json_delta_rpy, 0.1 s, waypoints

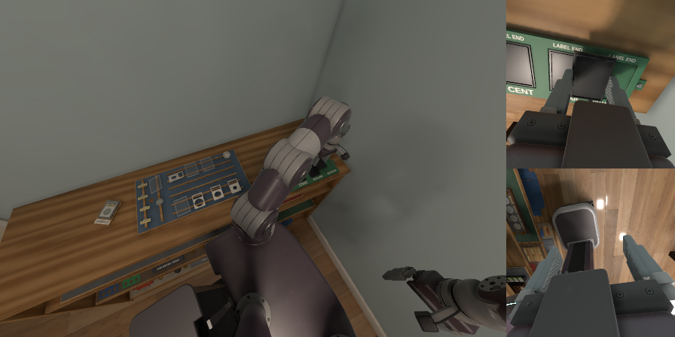R 304 -175 192, 0 0 -100, 0 -100 0, 94. L 525 318 51, -1 1 -100, 99 -13 -2, 52. Base. Head 59 56. Camera -21 61 740, 29 47 -83, 85 -52 0

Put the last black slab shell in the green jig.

{"right": {"position": {"x": 0.0, "y": 0.2, "z": 0.0}, "rotation": {"roll": 0.1, "pitch": 0.0, "yaw": 0.0}}, "left": {"position": {"x": 40.0, "y": -19.2, "z": -5.8}, "rotation": {"roll": -0.1, "pitch": -0.6, "yaw": 0.0}, "grip": 0.53}, "base": {"forward": -0.2, "left": 0.0, "turn_left": 0.0}, "head": {"pan": -0.1, "tilt": 0.0}}
